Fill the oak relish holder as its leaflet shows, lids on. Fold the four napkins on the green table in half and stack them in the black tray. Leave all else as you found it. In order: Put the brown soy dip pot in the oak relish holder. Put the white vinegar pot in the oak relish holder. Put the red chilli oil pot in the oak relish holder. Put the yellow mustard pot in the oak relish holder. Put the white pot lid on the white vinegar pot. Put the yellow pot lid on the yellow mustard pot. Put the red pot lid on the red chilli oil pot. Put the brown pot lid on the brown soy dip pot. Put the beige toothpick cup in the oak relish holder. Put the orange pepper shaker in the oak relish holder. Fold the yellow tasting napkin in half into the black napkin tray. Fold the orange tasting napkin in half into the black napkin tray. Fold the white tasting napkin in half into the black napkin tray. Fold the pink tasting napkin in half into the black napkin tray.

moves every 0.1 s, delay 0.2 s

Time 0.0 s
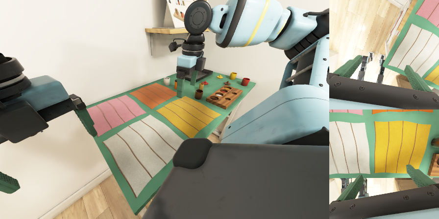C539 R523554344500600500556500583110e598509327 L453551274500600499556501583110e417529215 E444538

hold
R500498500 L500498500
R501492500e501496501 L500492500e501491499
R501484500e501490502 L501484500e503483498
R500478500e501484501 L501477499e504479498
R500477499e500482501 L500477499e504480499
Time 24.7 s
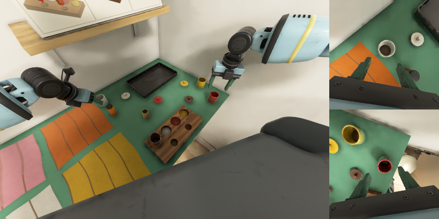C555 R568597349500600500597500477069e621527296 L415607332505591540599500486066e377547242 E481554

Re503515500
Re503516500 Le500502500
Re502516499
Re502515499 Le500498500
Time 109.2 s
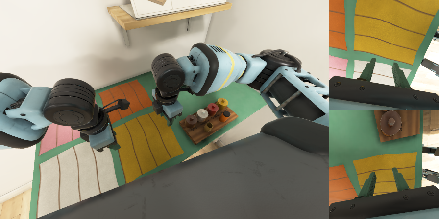C555 R504602303500600500551500414043e579553317 L457603280500600500547500412043e385541252 E481554

R502533500 L500535498e503517501
R502528500 L500529499
R501520500 L500520500
R500514500e501504499 L500514500500501500500
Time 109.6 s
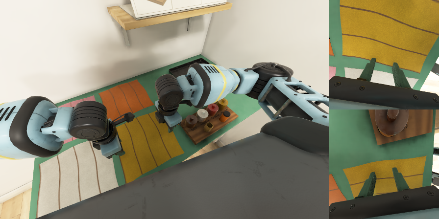C555 R504614303500600500550500413043e581561315 L457617279500600500547500412043e386549253 E481554

R499509500 L500509500
R500505500 L500505500
R500503500 L500505500
R500504500 L500506500
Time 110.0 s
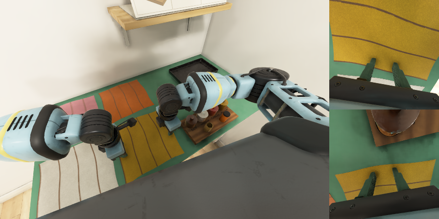C555 R504620304500600500550500413043e581562315 L457622279500600500546500411043e387551253 E481554

hold
hold
R500503500500500500496 L500504500500500500495
R500502500500500500493 L500503500
R500502500499500500493 L500502500501500500493
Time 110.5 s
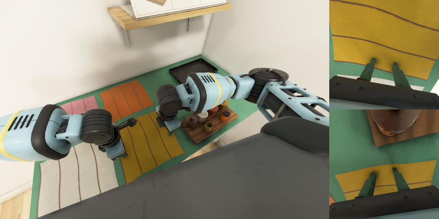C555 R504620304500600500550500413039e581563315 L457622279500600499546500411041e387551253 E481554

hold
L499502501500499500497
hold
L499502501
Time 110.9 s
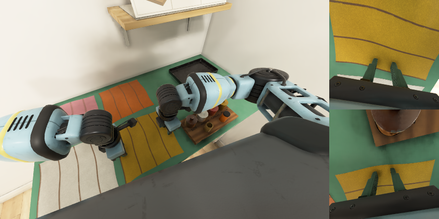C555 R504620304500600500550500413033e581563315 L458622279500600500547500412032e387551253 E481554

R500502500500500500496 L499502501500500500497
hold
hold
R500502500500500500494 L499502500501500500494
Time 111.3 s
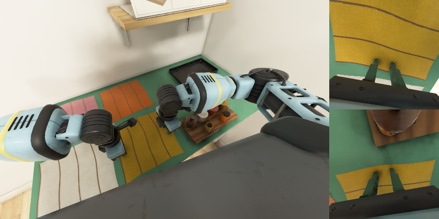C555 R504620304500600500550500413029e581563315 L458622279500600499547500411029e387551253 E481554

hold
hold
R500502500499500500495 L499503500500500500495
hold
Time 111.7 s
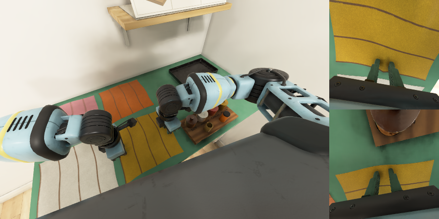C555 R504620304500600500550500413019e581563315 L458622279500600500546500411019e386551253 E481554

L499502501
R500502500500500500494 L499502501500500500494
hold
hold
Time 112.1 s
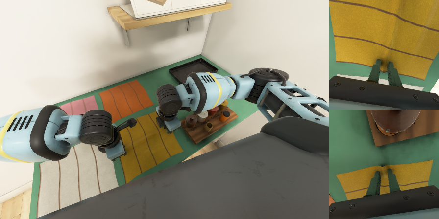C555 R504620304500600500550500413013e581563315 L458622279500600500546500411013e386551253 E481554

R500502500500500500495 L499502501500500500495
hold
R501502500500501500497 L499502500500499500497
hold
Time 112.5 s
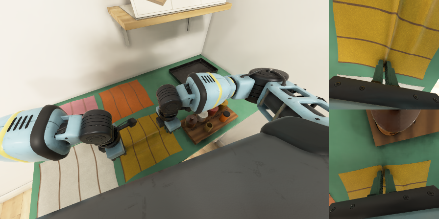C555 R504620303500600500550500413004e581563315 L458622279500600500546500411002e386551253 E481554

L499502500500500501497
hold
R501502501500500499497
L499502500499500500504
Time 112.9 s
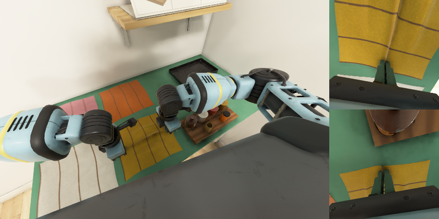C555 R504620303500600500549501413002e581563314 L458622279500600500546500411002e387551253 E481554

hold
R501502501500500500500 L499502500500500500500
hold
R501502501500500500504
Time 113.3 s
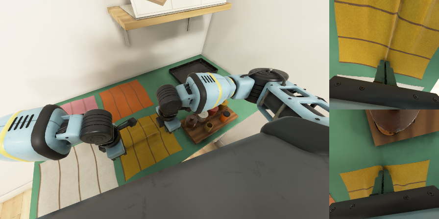C555 R504620303500600500550500413002e581563315 L458622279500600500546500411002e387551253 E481554

hold
R501502501500500499500
hold
hold
R500498500 L500498500
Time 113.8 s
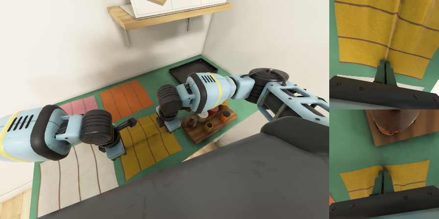C555 R504620303500600500550500413002e581563315 L458622279500600500546500411002e387551253 E481554

R500493500 L500493500
R500488500 L500487500
R500483500 L500483500
R500478500 L500479499
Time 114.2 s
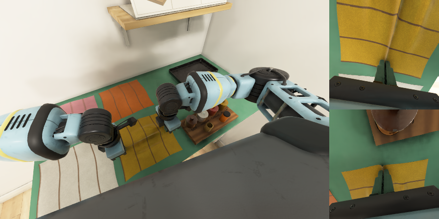C555 R504617303500600500550500413002e581561315 L458619279500600500546500411002e387550253 E481554

R500475501 L500474500
R500471501e499482504 L500470500e499480500
R500468500 L500468500
R501468500 L500468499
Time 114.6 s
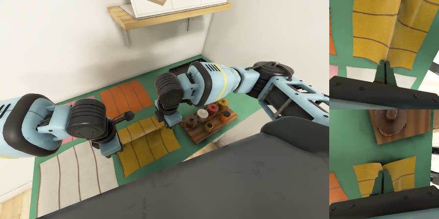C555 R504604303500600500550500413002e580556316 L458606279500600500546500411002e386543253 E481554

R500468500 L500468499
R500470500 L500470499
R500474500 L500473500
R500478501 L499478500
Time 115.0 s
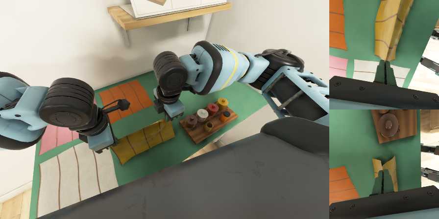C555 R504592303500600500550500413002e579549317 L458594279500600500546500411002e386536252 E481554

R500482501 L500482500
R500487501e501486501 L500487500e502490498
R501492500e501486500 L500492500
R501495500e501492500 L500496500
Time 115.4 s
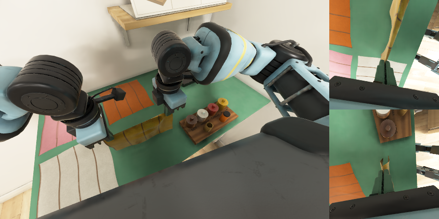C555 R504583303500600500550500413002e579543318 L458585279500600500547500411002e386531252 E481554

R500499500
hold
hold
hold
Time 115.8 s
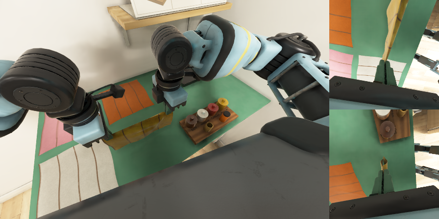C555 R504583303500600500550500413002e579541318 L458584279500600500547500411002e386530252 E481554

hold
hold
hold
hold
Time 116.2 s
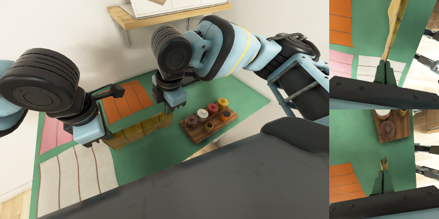C555 R504583303500600500550500413002e579541318 L458584279500600500547500411002e386530252 E481554

hold
hold
hold
hold
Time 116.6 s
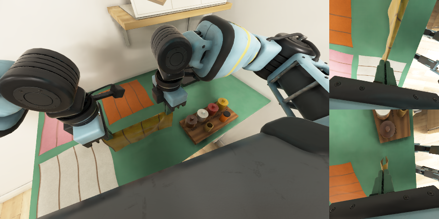C555 R504583303500600500550500413002e579541318 L458584279500600500547500411002e386530252 E481554

hold
hold
hold
R500500504501500500500 L499500503
R499500509502499501500 L499499507501499501500
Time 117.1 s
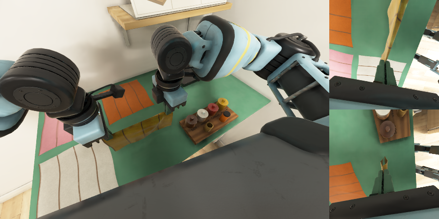C555 R504583303500600500550500413002e579541318 L458584279500600500547500411002e386530252 E481554

R498500515503498502500 L499499512503498502500
R498500521503498502500 L499499516504498503500
R497499527505497503500 L499499521505497503500
R495499532506496504500 L498499526506496504500
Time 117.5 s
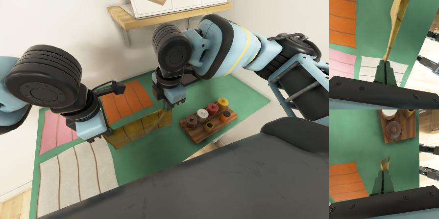C555 R503583309498600504552504414002e580541317 L458584284498600504548504413002e387529253 E481554

R494499537507496504500 L498499530507495504500
R495499540508495505500 L498499533508495505500
R496499540509495506500e508499498 L499499533509496506500e516492510
R497500538510496507500e510499498 L501498532509496507500
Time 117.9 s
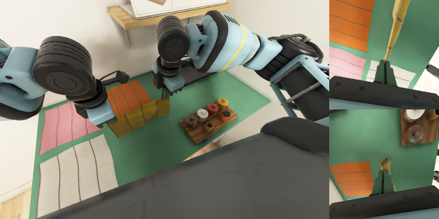C555 R501582327489598514557518420002e582542317 L457584299490598515554518418002e392529257 E481554

R499500535511497508500 L503498529510496508500
R501500533511497509500 L503498528511496509500
R500499532511496509500 L504497528511496509500
R501501532511497509500 L504498527511497509500
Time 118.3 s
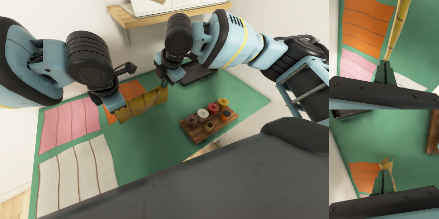C555 R501582343477593528558537427002e588543315 L458582312477593528555537425002e400525263 E481554

R501500532511497509500 L504499527511497509500
R500499532511497509500 L504499527511496509500e523494511
R500499532510497509500 L504499527510496509500
R500500532510496510500 L504498528510497509500
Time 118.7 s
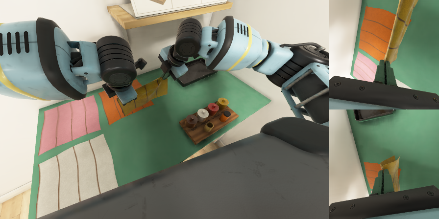C555 R501582357463584541555555437002e594547314 L460582324463583541553555435002e410524268 E481554

R501500532511497510500 L504499528511497509500
R501499532511497509500e510508495 L504499528511497509500
R500499532511497509500e507506496 L504500527511497509500
R500499531510497509500 L504500527510497509500
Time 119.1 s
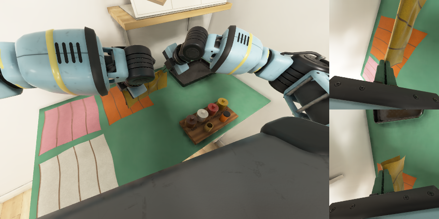C555 R501582369452572550551569448002e598551311 L462582335452572550548569446002e421524273 E481554

R500499529510497509500 L504499525510497509500
R500499526509497508500 L504500522509497508500
R501499520507498506500 L503500518507498506500
R500498516506499505500 L502500514506498505500
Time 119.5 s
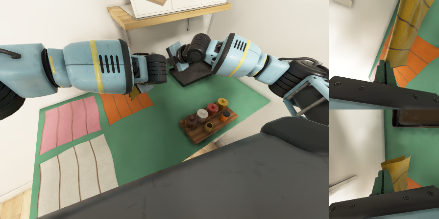C555 R501582382441558557543582462002e599555310 L464582346441558557540582459002e433527276 E481554

R500499512504499504500 L501500510504499503500
R500499508503499502500 L502500507503499502500
R500500504
hold
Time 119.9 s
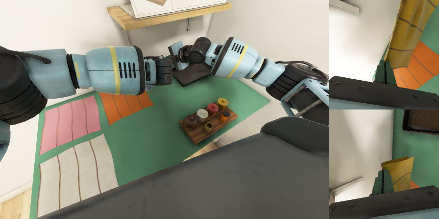C555 R501582388437550559539586468002e599557310 L465582351437551559537586465002e439529277 E481554

hold
hold
R500500500
hold
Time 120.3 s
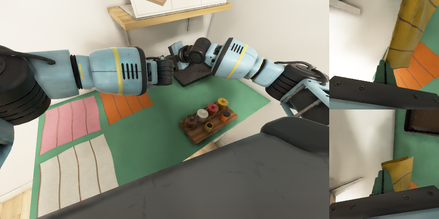C555 R501582388437550559539586469002e598557310 L465582351437550559537587466002e439529277 E481554

hold
hold
hold
hold
hold
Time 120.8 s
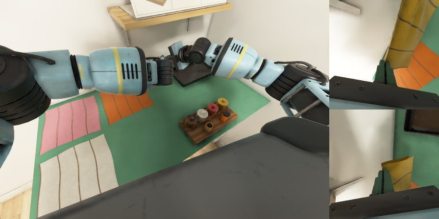C555 R501582388437550559539586468002e598557310 L465582351437550559537587466002e439529277 E481554

hold
hold
B503498496
B509492484
B518483467
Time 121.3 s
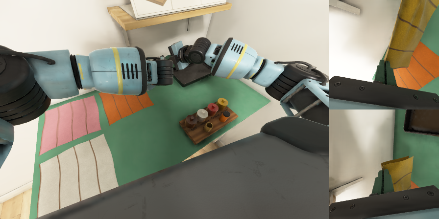C555 R501582388437550559539586469002e599557311 L465582351437550559537587466002e439529278 E481554

L502502503 B527476453
B533470443
B534468440
R500499500500500501500 B533469441
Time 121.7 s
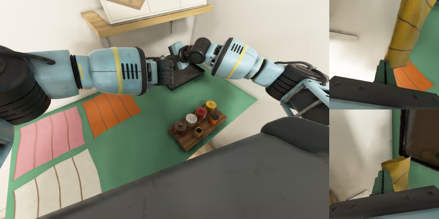C555 R501582388437550559539586468002e599557310 L465582351437550559537586466002e439529277 E481554

B529473448
B523479458
B514487474
B505496490
